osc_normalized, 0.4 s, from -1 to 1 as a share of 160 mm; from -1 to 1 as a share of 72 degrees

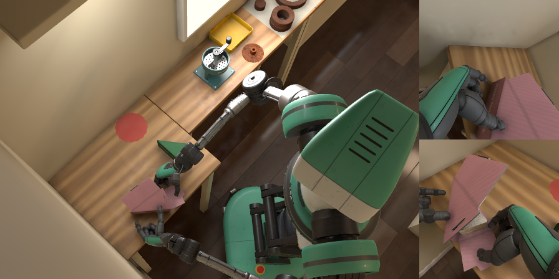R 477 -119 25, -4 52 -85, 90 -36 -26, 32, tips 15 14 124, 15 79 125, 6 44 74, -10 40 66, -21 39 59. L 547 -22 56, 23 -91 -35, -80 -38 46, 61, tips 14 5 124, 15 -99 125, 6 -43 74, -10 -40 66, -22 -39 59. Base. Camera 426 299 1635, -7 -35 -93, -100 8 4

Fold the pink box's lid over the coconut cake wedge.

[0.000, 0.000, 0.000, 0.000, 0.000, 0.000, 0.22, 0.000, 0.000, 0.000, 0.000, 0.000, 0.000, 0.000, 0.000, 0.000, 0.000, 0.000, 0.000, 0.000, 0.000, 0.000, -0.005, -0.018, -0.016, -0.019, 0.035, 0.011, -0.28, 0.000, 0.000, 0.000, 0.000, 0.000, 0.000, 0.000, 0.000, 0.000, 0.000, 0.000, 0.000, 0.000, 0.000, 0.000, 0.000, 0.000, 0.000]
